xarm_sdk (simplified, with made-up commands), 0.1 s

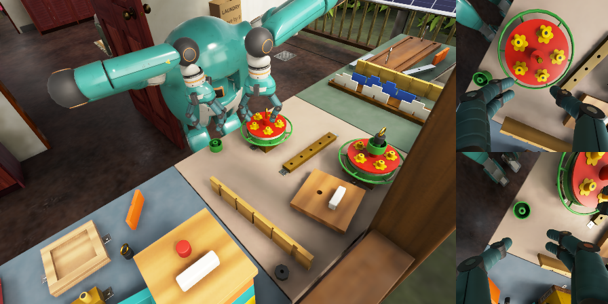R 365 -139 135, 14 7 -99, 65 74 15, 55, tips 0 -42 146, 12 32 147, -12 30 147. L 422 11 140, 0 0 -100, 71 70 0, 57, tips 0 38 146, 12 -36 146, -12 -37 147. Base. Camera 996 -331 654, -67 25 -70, 44 89 -10
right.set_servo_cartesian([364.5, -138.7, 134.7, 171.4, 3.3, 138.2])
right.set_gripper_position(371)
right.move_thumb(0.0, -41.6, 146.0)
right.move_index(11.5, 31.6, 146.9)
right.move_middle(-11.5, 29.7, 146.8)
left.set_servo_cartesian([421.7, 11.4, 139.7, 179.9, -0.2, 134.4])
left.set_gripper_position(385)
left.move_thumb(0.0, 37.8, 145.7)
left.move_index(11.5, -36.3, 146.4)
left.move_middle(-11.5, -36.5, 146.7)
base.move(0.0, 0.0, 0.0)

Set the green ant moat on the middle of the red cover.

right.set_servo_cartesian([388.0, -178.5, 135.6, 172.7, 4.2, 147.8])
right.set_gripper_position(282)
right.move_thumb(0.0, -30.6, 146.0)
right.move_index(11.5, 25.6, 147.0)
right.move_middle(-11.5, 24.7, 146.8)
left.set_servo_cartesian([409.3, -7.5, 133.7, 180.0, -0.2, 134.4])
left.set_gripper_position(388)
left.move_thumb(0.0, 38.1, 145.7)
left.move_index(11.5, -36.7, 146.4)
left.move_middle(-11.5, -36.9, 146.8)
